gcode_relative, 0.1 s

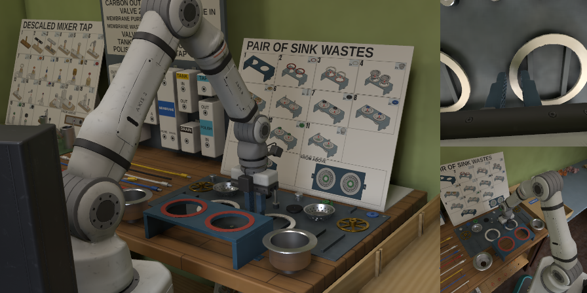R 498 -209 20, 1 -1 -100, -40 -92 0, 19. Camera -828 -525 618, 92 27 -29, 27 -96 -5

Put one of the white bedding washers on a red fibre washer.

G91 G1 X0.0 Y0.0 Z0.0 A0.0 B0.0 C0.0 S14.0
